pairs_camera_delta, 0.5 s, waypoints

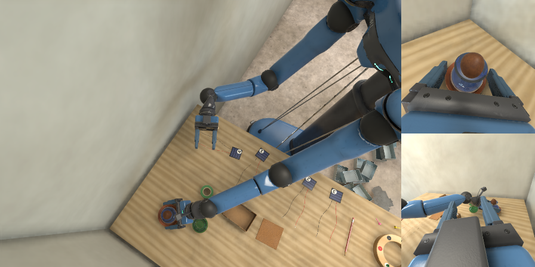R 18 49 936, -7 94 -34, -100 -6 3, 58. L -148 372 1061, -81 30 50, -14 -93 34, 94. Base. Camera 1162, 0 -34 -94

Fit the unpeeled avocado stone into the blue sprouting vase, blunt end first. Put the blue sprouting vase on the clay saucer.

R: position x=+0 y=+0 z=+0 rotation rx=+0.1 ry=+0.0 rz=+0.0 | L: position x=+49 y=-23 z=-42 rotation rx=+0.1 ry=+0.1 rz=+0.0 | base forward=+0 left=+0 turn_left=+0.0
